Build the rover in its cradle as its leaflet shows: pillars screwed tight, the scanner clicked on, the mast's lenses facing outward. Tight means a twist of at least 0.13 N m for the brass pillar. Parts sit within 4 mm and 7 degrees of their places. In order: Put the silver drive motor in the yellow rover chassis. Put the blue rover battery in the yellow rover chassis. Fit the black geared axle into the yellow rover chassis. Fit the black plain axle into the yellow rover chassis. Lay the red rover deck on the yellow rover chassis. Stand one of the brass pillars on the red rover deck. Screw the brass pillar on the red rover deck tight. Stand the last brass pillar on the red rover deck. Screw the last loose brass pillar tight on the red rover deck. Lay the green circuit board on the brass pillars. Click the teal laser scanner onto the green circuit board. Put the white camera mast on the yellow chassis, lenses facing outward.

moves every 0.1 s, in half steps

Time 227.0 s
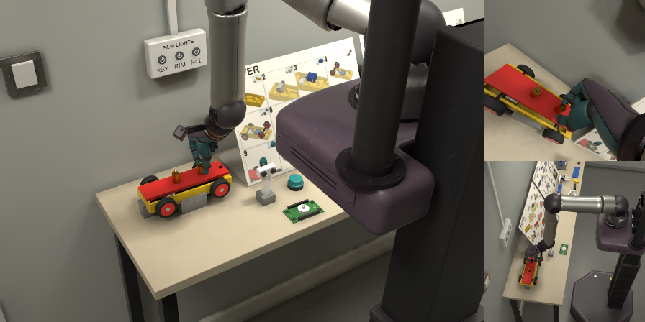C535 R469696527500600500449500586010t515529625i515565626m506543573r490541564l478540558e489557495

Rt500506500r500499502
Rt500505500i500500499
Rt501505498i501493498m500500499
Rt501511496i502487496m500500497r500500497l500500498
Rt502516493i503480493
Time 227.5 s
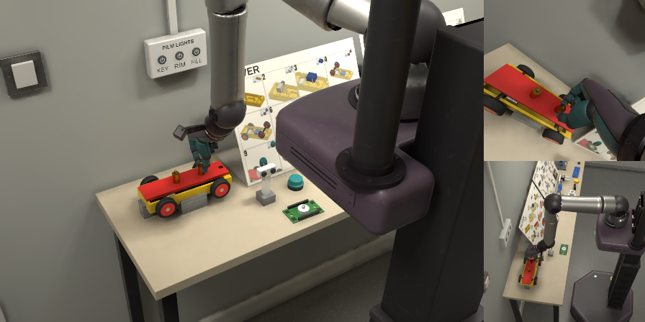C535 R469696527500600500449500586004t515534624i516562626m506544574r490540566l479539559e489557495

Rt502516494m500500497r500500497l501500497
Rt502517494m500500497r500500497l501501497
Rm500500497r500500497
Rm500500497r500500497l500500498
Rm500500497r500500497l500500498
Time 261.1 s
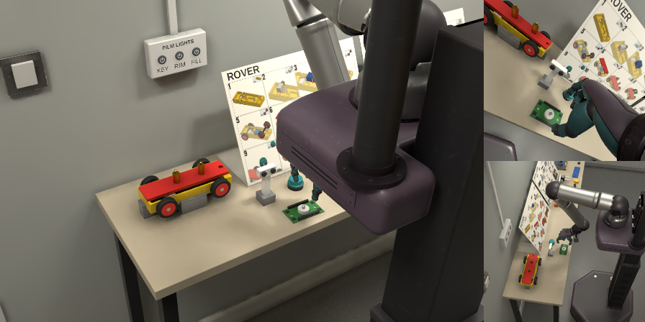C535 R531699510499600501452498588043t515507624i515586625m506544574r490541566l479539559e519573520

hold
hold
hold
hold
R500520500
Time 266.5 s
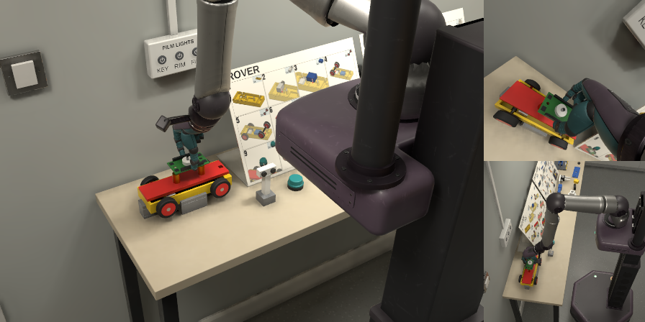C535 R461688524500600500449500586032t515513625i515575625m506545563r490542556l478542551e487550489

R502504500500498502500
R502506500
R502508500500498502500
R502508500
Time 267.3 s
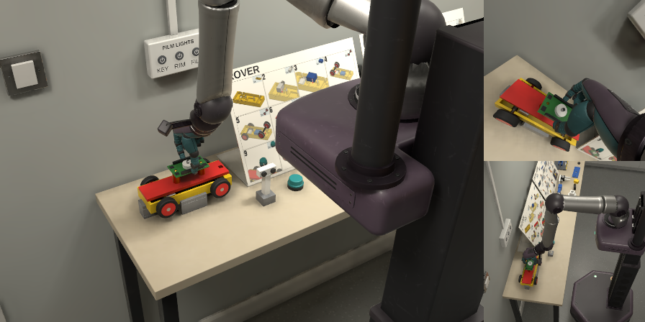C535 R461691524499600501448499586032t515513625i515575625m506545563r490542556l478542551e487553491

R502510500
R502508500
hold
hold
hold
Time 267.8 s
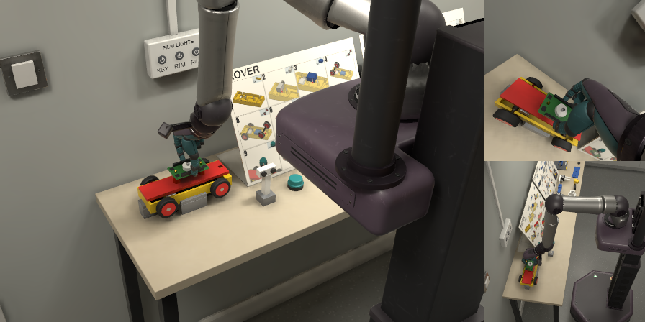C535 R461692524499600501448499586032t515513625i515575625m506545563r490542556l478542551e487554491

Rt500507499i501494499
Rt500501500i500499500
Rt500498500i500502500
Rt500496500i500504500
Rt500493500i500510500m500499503r500499502l500499501
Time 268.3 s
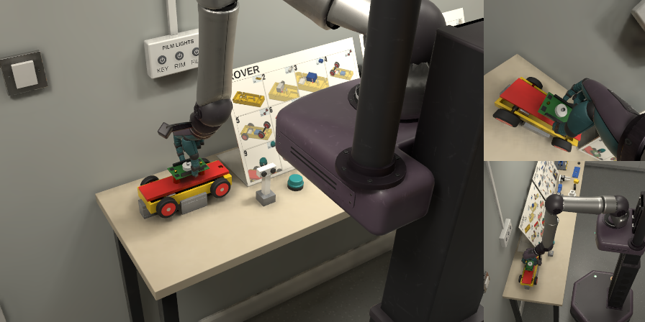C535 R461692524499600501448499586036t514510625i515578625m506545563r490542556l478542551e487554491

Rm500499507r500498506l501497503
Rt500499500i500506500m500498507r500499505l500499504
Rm500500506l501498504
Rm500500505r500500502l501499506
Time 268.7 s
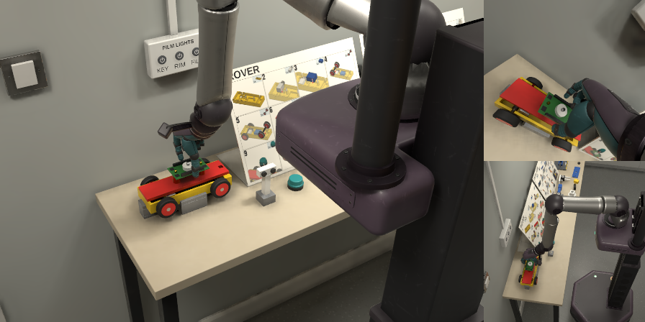C535 R461692524499600501448499586042t514507625i515585625m506543570r490541561l478540555e487554491

Rr500500502
Rt500501500
Rm500500501r500500502
Rr500500502
Rr500500502
R504496499r500500502
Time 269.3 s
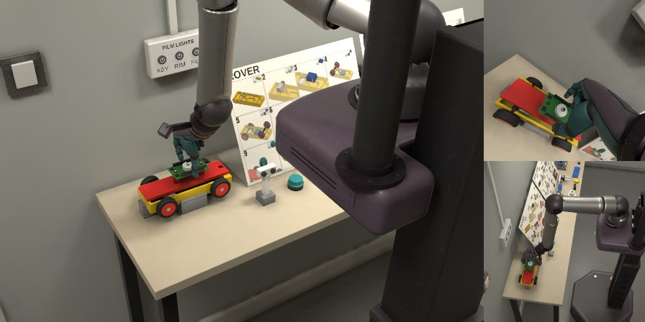C535 R461692524499600501448499586041t515508625i515586625m506543574r490541565l479539559e487554491

R504482497
R506464499
R525444502
R552436507
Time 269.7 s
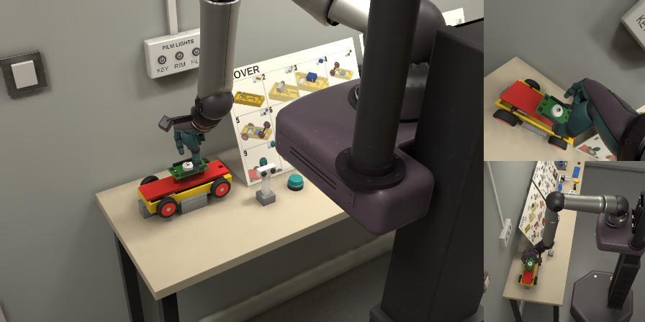C535 R462687524499600501448499586041t515508625i515586625m506543574r490541566l479539559e488550491

R588448515
R618470522
R636494525
R645506526500502500500
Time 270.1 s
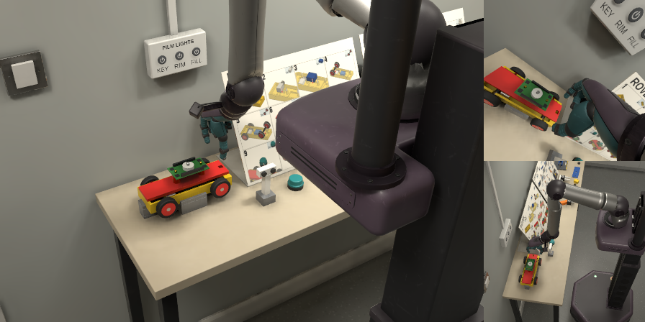C535 R480682528499600501448499586041t515508625i515586625m506543574r490541566l479539559e498543499

R646512523
R646514523
R646514523e591518565
R647514525e596520560
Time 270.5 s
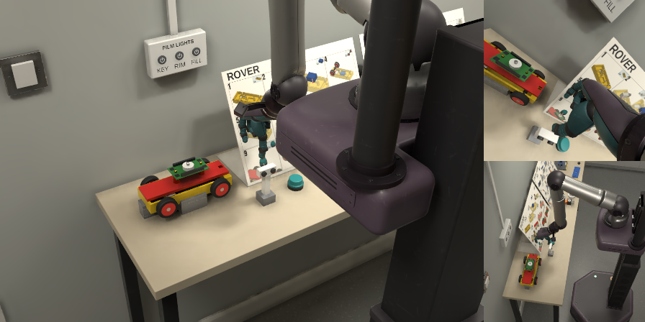C535 R503684531499600501449499586041t515508625i515586625m506543574r490541566l479539559e513545510

R646520523e599526558
R640528522
R615544517498500498500
R585560512
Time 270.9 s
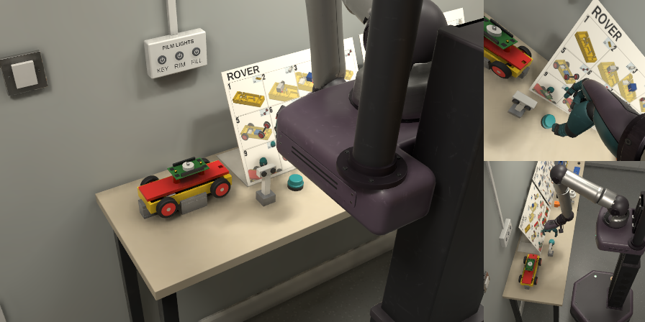C535 R523688534499600501449499586041t515508625i515586625m506543574r490541566l479539559e529551519

R546562508
R523554502
R508534501
hold
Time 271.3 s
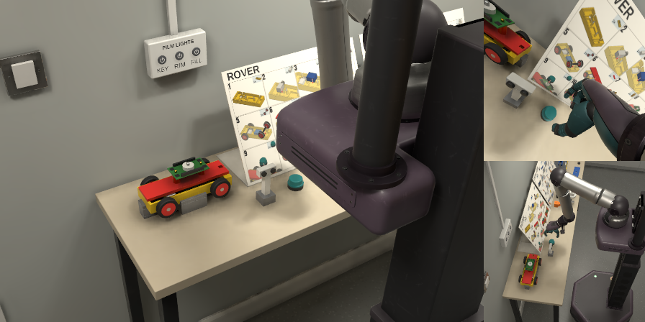C535 R529697535500600500449500586041t515508625i515586625m506543574r490541566l479539559e533560522

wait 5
R500500498
hold
hold
R500512498t500504500i500495500
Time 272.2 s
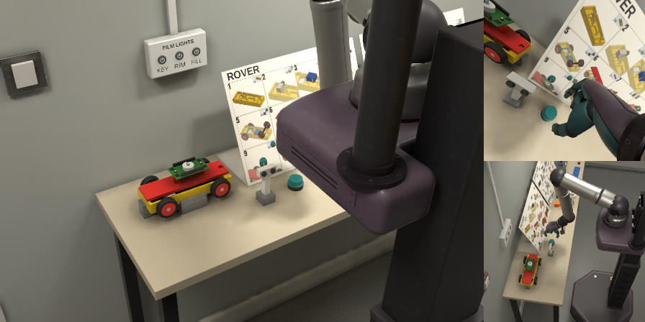C535 R528698535500600500449500586041t515508625i515586625m506543574r490541566l479539559e532561522

R500526498
R499540496i500495500
R499548496t500503500
R500550498t501501500i501497500
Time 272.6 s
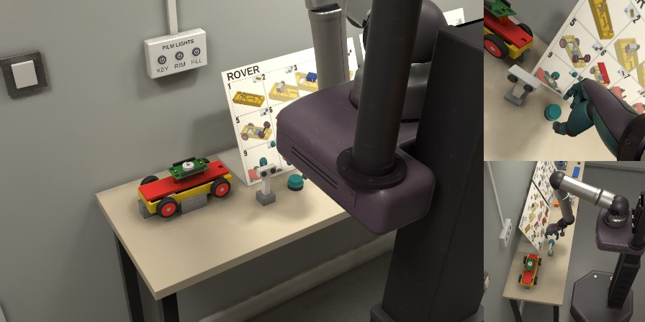C535 R528705535500600500449500586034t515512625i515580625m506543574r490541566l479539559e532566523

R500548498t501506500i501493500m500500499r500500499l500501499
R500540498t500501500i500498500m500500501r500499500l500501500
R500530498t500501500i500502500
R500518498m500500501l500500501
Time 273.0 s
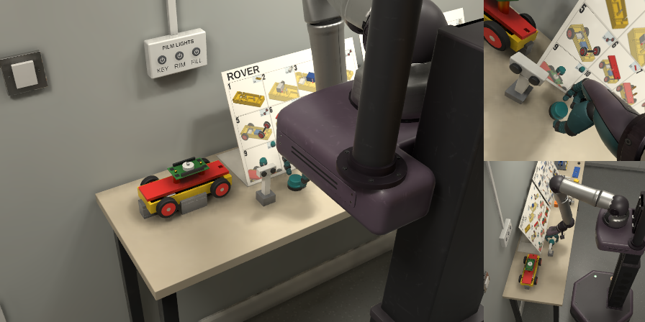C535 R528711535500600500449500586030t515515625i515577625m506543574r490540566l478540559e532573524

hold
hold
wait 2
Rt500506500i500495500
hold
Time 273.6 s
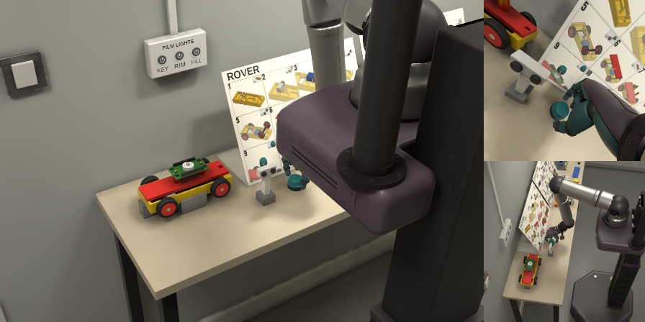C535 R528712535500600500449500586030t515515625i515579625m506543575r490540566l478539560e532574524

Ri500495500
Rt500505500i500495500
Rt500504500i500495500
Rt500504500i500496500
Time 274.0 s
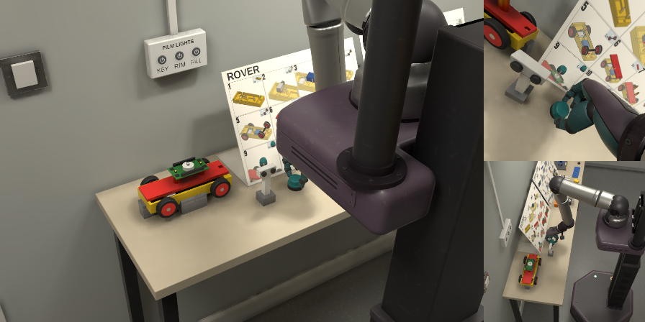C535 R528712535500600500449500586021t515521625i515573625m506543575r490540566l478539560e532574524

Rt500505500i500495500
Rt500504499i500497499m500500499
Rt501509498i501491498m500500497r500501498l501500498
Rt501514496i502486496r500500497
Rm500500497l501500497
Rt500514497i501486497m500500497r500500497
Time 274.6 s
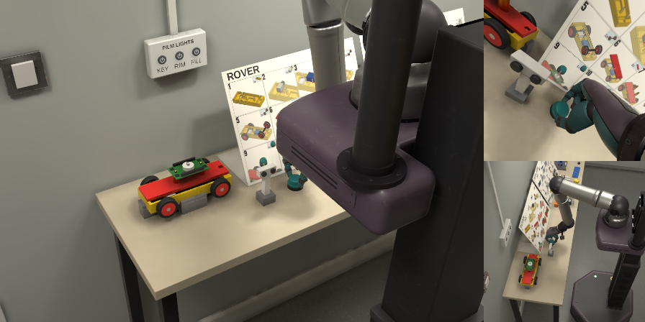C535 R528712535500600500449500586017t515524624i516570625m506543571r490540563l479539557e532574524

Rt501514497m500500497r500500497l501500498
Rm500500497l501500498
Rm500500497r500500497l500500498
hold
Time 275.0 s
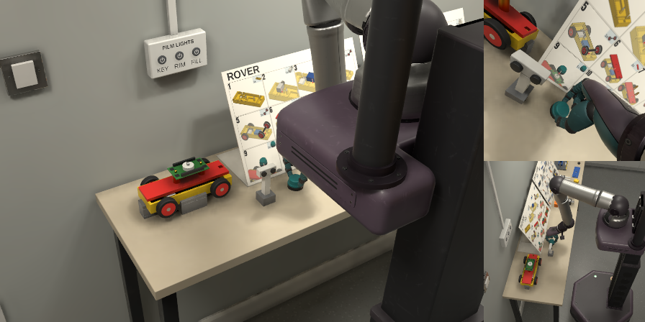C535 R528712535500600500449500586017t515524624i515570625m506543567r490540560l479540555e532574524

R502496498m500500497r500501497l500500498
R502480498
R502456500m500500497r500501498l500501498
R500418500
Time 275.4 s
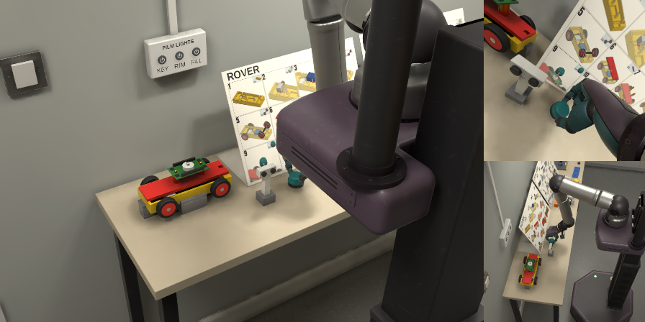C535 R528708535500600500449500586017t515524624i515570625m506543564r490541558l478540553e532572524

R496388499
R477368494t501514497m500502499r500501499l500501499
R451366488
R414390483
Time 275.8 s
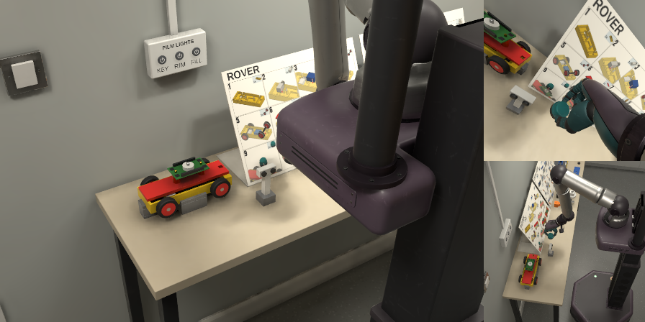C535 R525691535500600500449500586018t515524624i515570625m506545563r490541557l478541552e530553520

R382420476i502486497r499501499
R359450470
R348470468
R342480467
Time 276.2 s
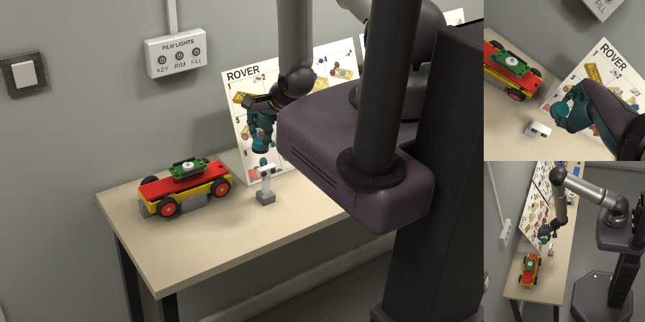C535 R501680530500600500449500586018t515524624i515570625m506545563r490542556l478541551e516541510

R342482469
R342484467
R344486468500502502500
R354494469
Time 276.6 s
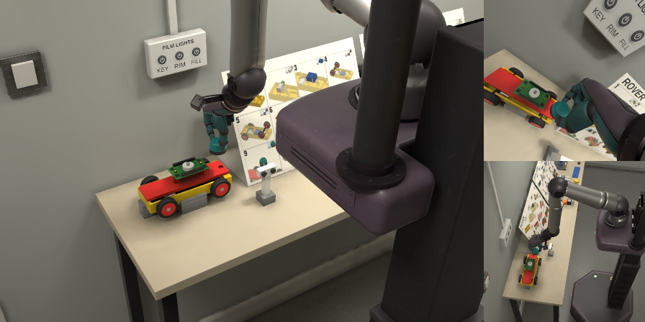C535 R476678526500600500449500586018t515524624i515570625m506545563r489542556l478541551e499539496

R371504472
R411520479
R449530489
R483528497
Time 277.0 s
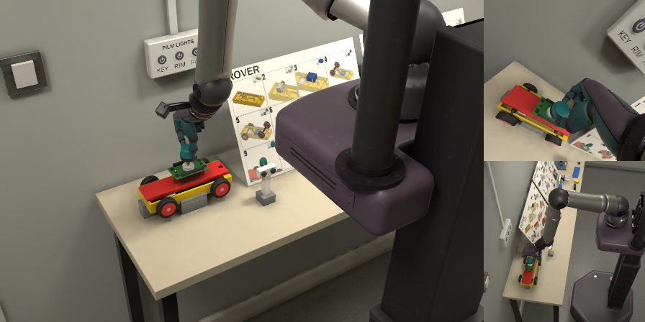C535 R461681523500600500450500587018t515524624i515570625m506545563r489542556l478541551e488542486

hold
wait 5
R504498499
hold
Rt500514497r500501500
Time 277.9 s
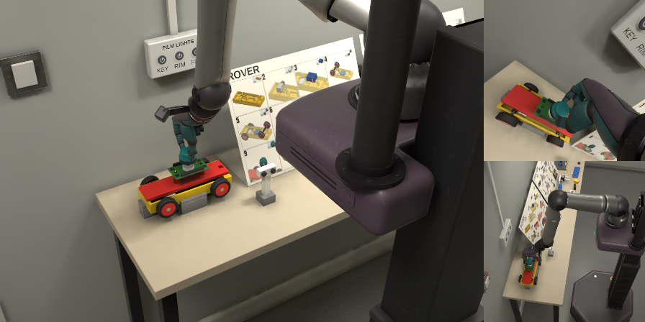C535 R461682523500600500450500586018t515524624i515570625m506545563r489542556l478541551e487544487

R504498499
hold
hold
hold
R502502502
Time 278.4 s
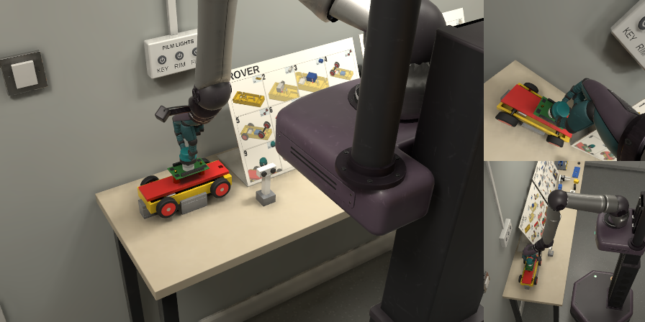C535 R461682523500600500450500586018t514524624i515570625m506545563r490543556l478541551e487544487

R502504502
R502506502
R504506499
R504508499
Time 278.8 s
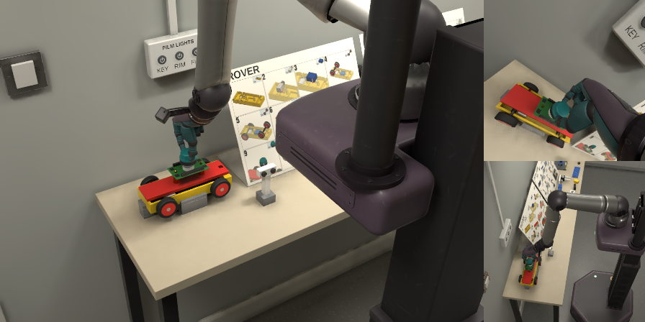C535 R461683524500600500450500586018t514524624i515570625m506545563r490543556l478541551e487545487

R504510499
R502510500
R502510500
R502514498
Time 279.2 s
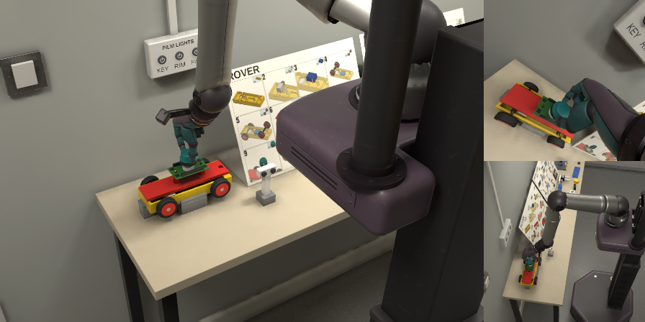C535 R461684524499600500450499586018t514524624i515570625m506545563r490543556l478541551e487546488

hold
R502498500
hold
hold
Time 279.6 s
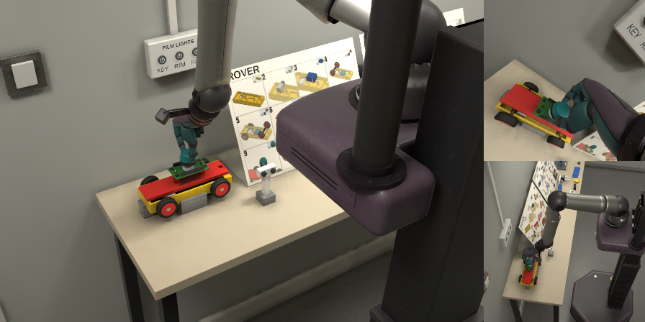C535 R461684524500600500450500586018t514524624i515570625m506545563r490543556l478541551e487546487

hold
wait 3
R502500500
Rt503514497
R500502498
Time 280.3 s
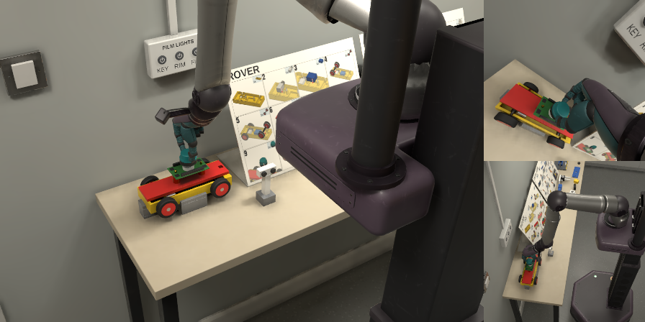C535 R461684524500600500450500586018t514524624i515570625m506545563r490543556l478541551e487546488

R501502496
R503502493
R505502495
R507502495
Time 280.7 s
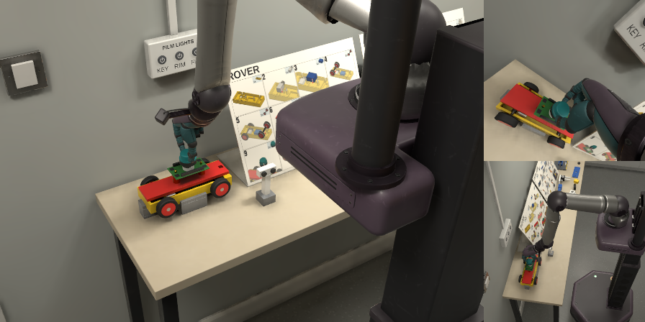C535 R461684524499600500450499586018t515524624i515570625m506545563r490543556l478541551e487546487

R508502499
hold
R506502501
R504502501
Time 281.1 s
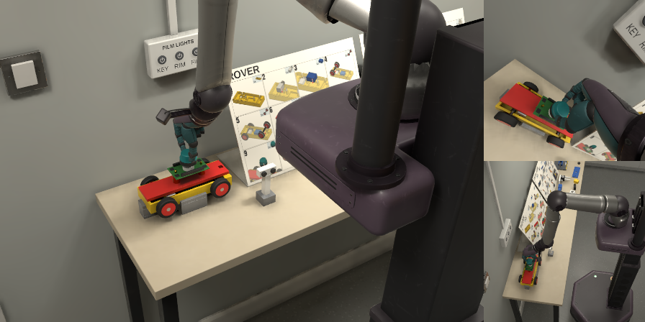C535 R461684524499600500450499586018t515524624i515570625m506545563r490543556l478541551e487546488

R500502502
hold
R500502498
R502502498
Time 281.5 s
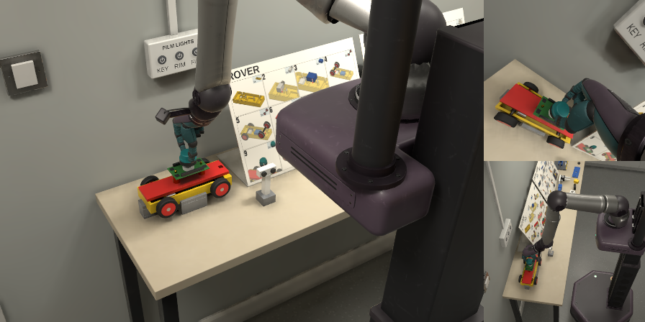C535 R461684524500600500450500586018t515524624i515570625m506545563r490543556l478541551e487546488

R504502497
hold
hold
R502502500
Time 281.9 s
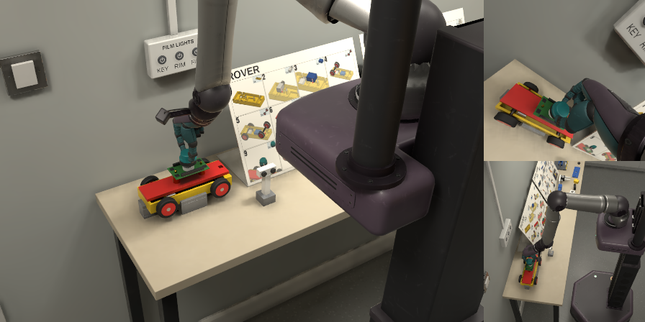C535 R461684524499600500450500586018t515524624i515570625m506545563r490543556l478541551e487546488

R500502502
R502504502
R506504501
R508504499
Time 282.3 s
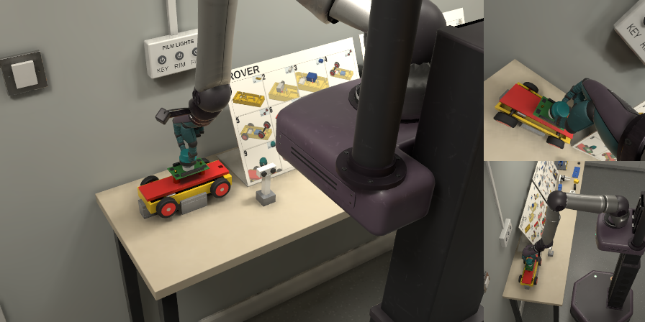C535 R461684524500600500450500586018t516524624i515570625m506545563r490543556l478541551e487546488

R508504497
R505504493t500514497
R505504491
R501504492
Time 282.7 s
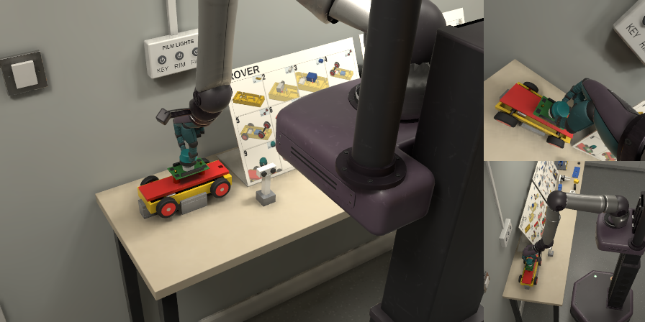C535 R461684524499600500450499586018t515524624i515570625m506545563r490543556l478541551e487546488

R499504494
R497504496
R500504500
R500504502
